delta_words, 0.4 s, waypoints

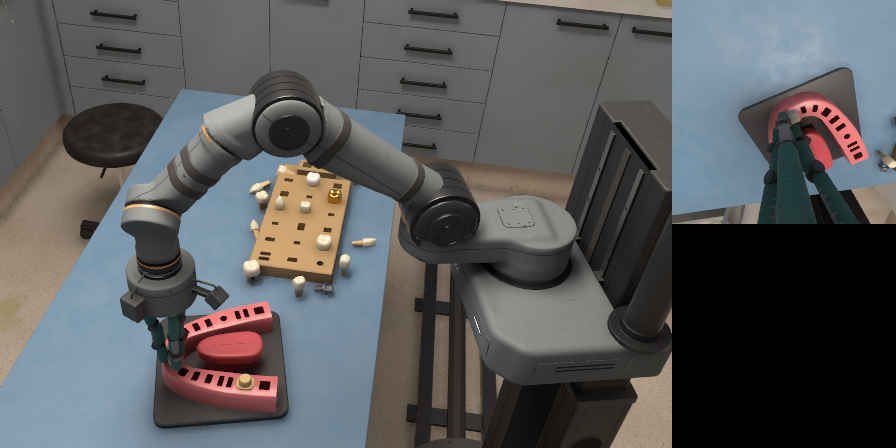R -218 942 774, 0 100 -2, -46 2 89, 17. Base. Camera 1869, 3 64 77, 100 -5 0

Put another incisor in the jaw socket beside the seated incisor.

R left 1 down 6 tipaway 0 close 17 B500500500
